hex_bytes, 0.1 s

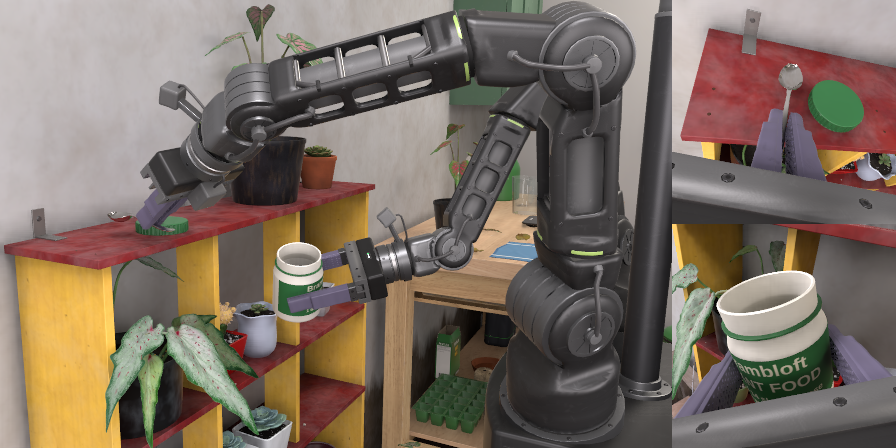R -65 303 1030, -97 24 -6, -15 -34 93, 79. L -244 159 866, -61 58 55, 61 -10 78, 7. Camera 485, 0 19 98, 100 -1 0

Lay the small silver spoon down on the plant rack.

7FF8008058008008005AF8497978AC80D7F9876F68
